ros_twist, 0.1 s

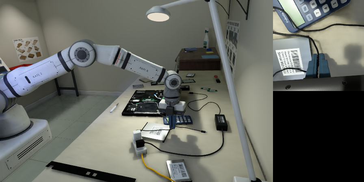R 314 -670 43, 0 1 -100, -14 -99 -1, 3. Base. Camera -424 -766 505, 88 31 -35, 30 -95 -9

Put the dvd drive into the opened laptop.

twist: {linear: {x: -0.005, y: -0.008, z: -0.074}, angular: {x: 0.00, y: 0.00, z: 0.00}}
gripper: {position: 0.005}
cmd_vel: {linear: {x: 0.000, y: 0.000}, angular: {z: 0.00}}
